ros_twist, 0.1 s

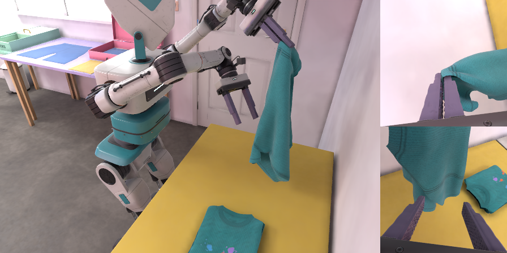R 524 -12 282, 56 -41 -72, -58 -81 0, 70. L 627 -33 571, 77 -42 -49, -54 0 -84, 4. Base. Camera 707 -893 811, -36 76 -54, 91 42 -1

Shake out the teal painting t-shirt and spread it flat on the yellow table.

right_twist: {linear: {x: 0.022, y: 0.004, z: -0.068}, angular: {x: 0.00, y: 0.00, z: 0.00}}
right_gripper: {position: 0.057}
left_twist: {linear: {x: -0.001, y: -0.004, z: 0.000}, angular: {x: 0.00, y: 0.00, z: 0.00}}
left_gripper: {position: 0.006}
cmd_vel: {linear: {x: 0.000, y: 0.000}, angular: {z: 0.00}}
